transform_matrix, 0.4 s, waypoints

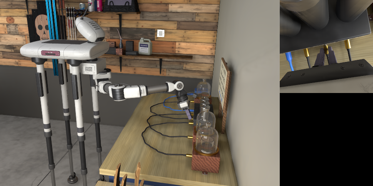R 881 -170 51, 39 0 -92, 0 -100 0, 14. Base. Camera 882 -1731 728, -19 93 -32, 98 21 1
matrix: 0.919 0.003 0.394 0.881 0.002 -1.000 0.004 -0.170 0.394 -0.002 -0.919 0.051; gripper: 0.014
base: 0.000 0.000 0.000

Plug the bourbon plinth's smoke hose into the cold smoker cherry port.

matrix: 0.907 0.003 0.422 0.894 -0.001 -1.000 0.008 -0.169 0.422 -0.008 -0.907 0.049; gripper: 0.000
